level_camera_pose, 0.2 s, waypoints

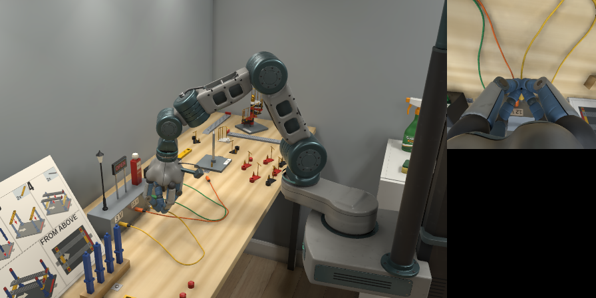R -162 706 1158, -10 99 3, -87 -7 -49, 3, tips 0 -9 159, 9 0 159, 0 14 156, -14 0 156. Base. Camera 780, 1 41 91, 100 -2 0
R460677539490599503413493451003t500500500i500500500m500500500r500500500 B500500500

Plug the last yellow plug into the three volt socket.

R462670549483598505413487453000t500528481i463500471m500470479r530500479
